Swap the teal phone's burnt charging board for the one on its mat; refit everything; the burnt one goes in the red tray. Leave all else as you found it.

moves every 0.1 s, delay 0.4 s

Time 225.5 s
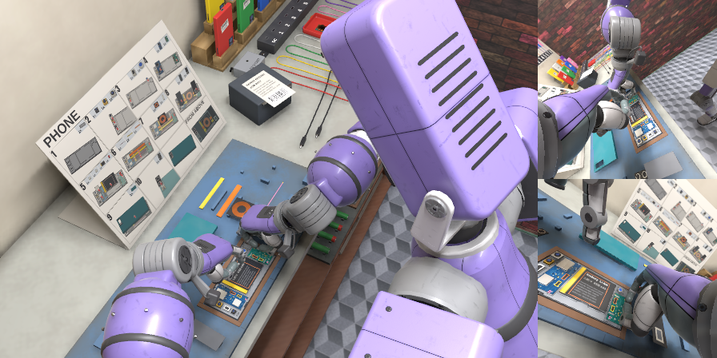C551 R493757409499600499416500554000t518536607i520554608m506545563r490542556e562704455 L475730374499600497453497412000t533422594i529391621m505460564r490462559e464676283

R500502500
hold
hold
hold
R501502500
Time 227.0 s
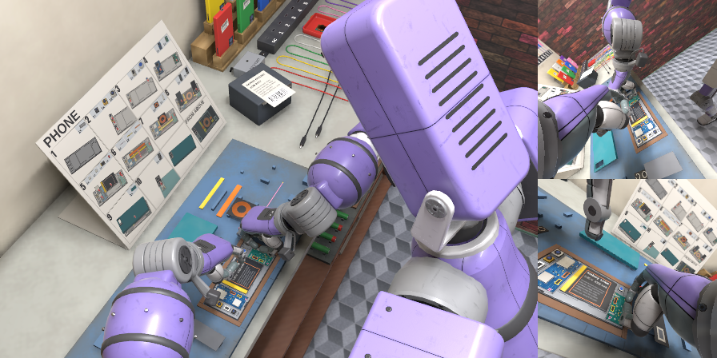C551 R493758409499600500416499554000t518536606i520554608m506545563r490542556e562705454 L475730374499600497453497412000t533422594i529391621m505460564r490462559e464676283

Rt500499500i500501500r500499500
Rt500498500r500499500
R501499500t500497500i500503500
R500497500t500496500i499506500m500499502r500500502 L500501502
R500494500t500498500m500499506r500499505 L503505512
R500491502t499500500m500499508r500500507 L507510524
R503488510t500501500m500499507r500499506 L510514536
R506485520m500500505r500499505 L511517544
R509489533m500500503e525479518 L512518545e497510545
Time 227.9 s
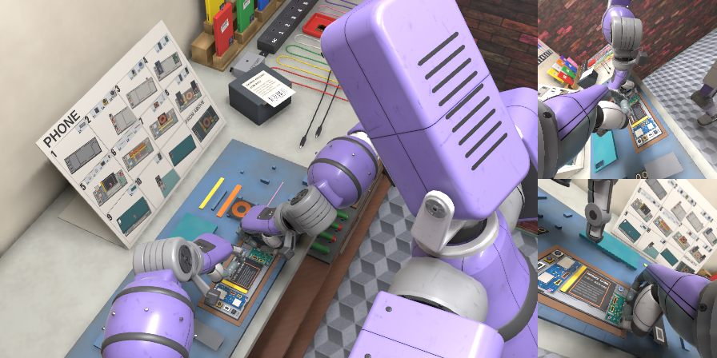C551 R493757409499600500416499554004t518532606i519558608m506544564r490542557e562704455 L475731375499600497453497412000t533422594i529391621m505460564r490462559e464676283

R512493542500501501500r500500502e534475519 L513519546e500509546
R514497546m500501502e539476516 L512518547501499501500
R514499547r500500501e539476512 L512517547
R514500547501500500500e537477508 L512513546
R513501546e533479505 L512509546
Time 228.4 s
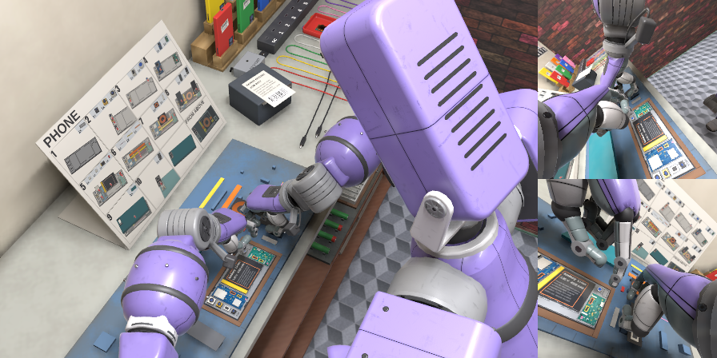C551 R496751420499600500416499554004t518533606i518561608m506543573r490540565e568698460 L481740396499600496453496412000t533422594i529391621m505460564r490462559e462682303

R512506539500501501500e526485502 L511512540
R509510532e519490501 L508516531
R506509522 L505514520
R503507512501500500500 L502510511
R502505505 L501506505
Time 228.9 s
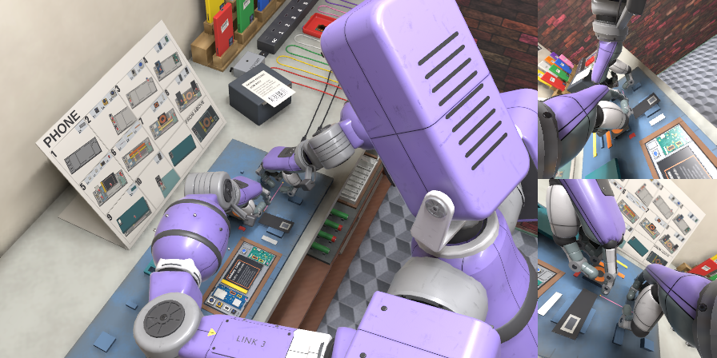C551 R503750443498600501416498554004t518533606i518561608m506544574r490540566e589685466 L487746420499600496454496412000t533422594i529391621m505460564r490462559e466686329

hold
hold
hold
hold
hold
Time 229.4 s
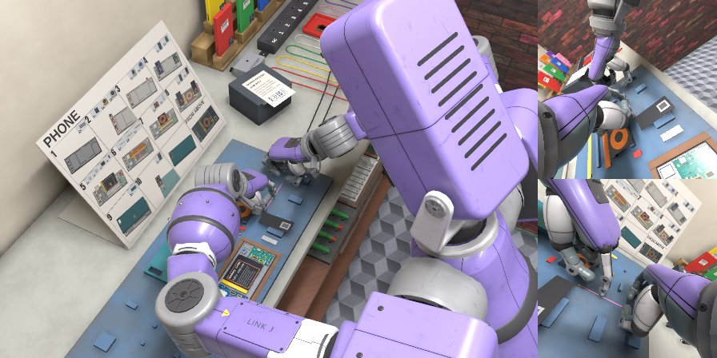C551 R506755454498600502417497555004t518533606i518561608m506544574r490540566e595683466 L490753430499600497454497411000t533422594i529391621m505460564r490462559e472690339

R499503499 L499502500
R499507499500501500500 L499504501
R499508500 L499505501
R500507500 L500505501
R501507500 L500505500
R500506500 L500504500
R500504500 L500504499
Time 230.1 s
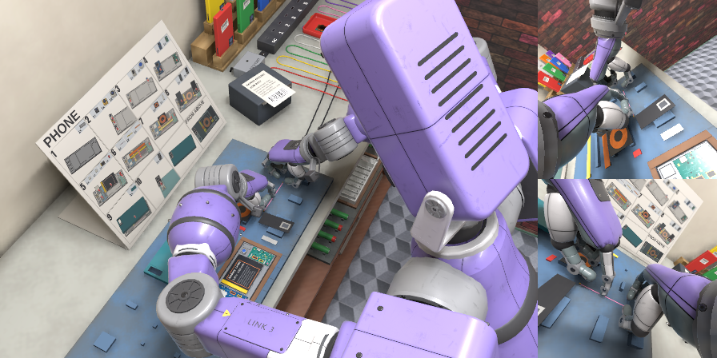C551 R506756454498600502417497556004t518533606i518561608m506544574r490540566e594684466 L489754430498600497454497411000t533422594i529391621m505460564r490462559e472691339

hold
Ri499500500
Li499500501
hold
hold
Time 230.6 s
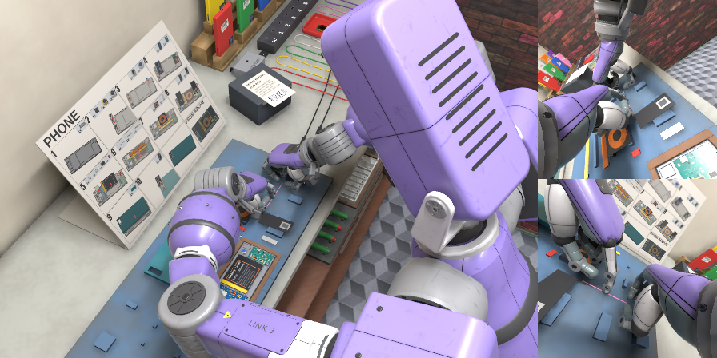C551 R506759453497600502417497556004t518533606i519561608m506544574r490540566e593685465 L489755430499600498454498411000t533422594i529390621m505460564r490462559e473692339

Rt500502500i500498500 Li500501500
Rt500505500i501495500 L500503500
hold
Ri501495500
Ri500496500 Li500502501
Ri500496500
Rt500501500i500496500
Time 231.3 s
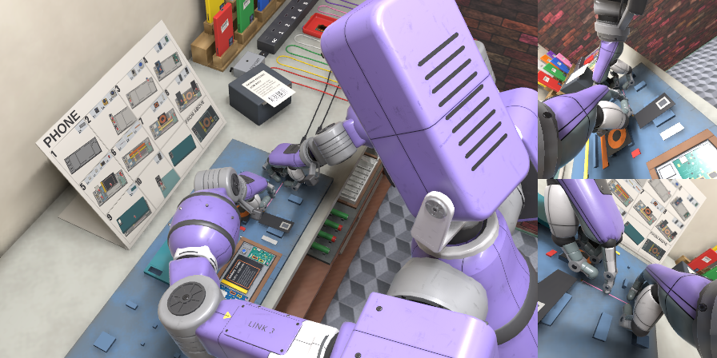C551 R506759453497600502417497556000t518536606i519558608m506544574r490540566e594685465 L489755430499600498454498411000t533422594i529389621m505460564r490462559e473692339

Rt500503500
R500502500t500504500i500499500
Rt500504500i500501500
Rt500500499i500499499 Li500502500
Rt501503498i501495498m500500498r500500498
Rt501505496i502492496m500500497r500500497 Li500503501
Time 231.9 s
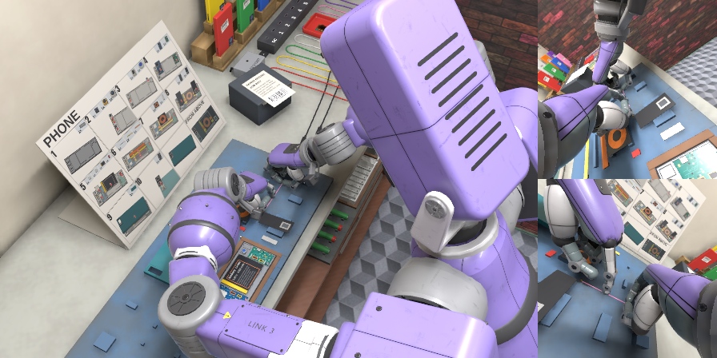C551 R505759454497600502417497556000t518539606i519553608m506544574r490540566e593685465 L489755430499600498454498411000t533422594i529389621m505460564r490462559e473692339

Rt501507496 Li500503501
Rm500500497r500500497
Rm500500497r500500497 L500500499i500503501
Rm500500497 L500498499
Rm500500497r500500497 L500494500i500503501
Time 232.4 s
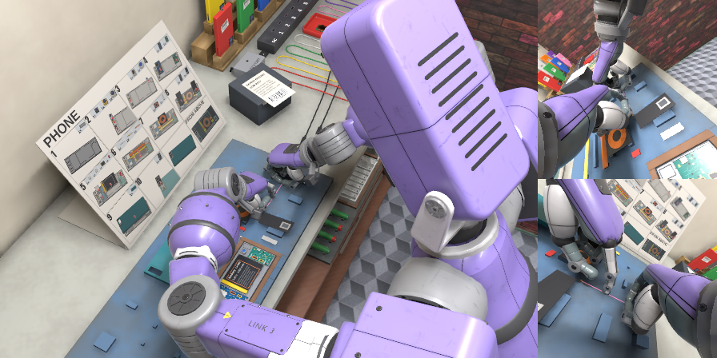C551 R505759454497600502417497556000t518540606i519553607m506544574r490540565e593685465 L489755430499600498454498411000t533422594i529389621m505460564r490462559e473692339

L498491500i500502501
R500501499m500500497r500501497 L491487498i500499500
R500500499 L484486496i500497499
R500499499m500500497r500501498 L480488494
R500498500 L483494493
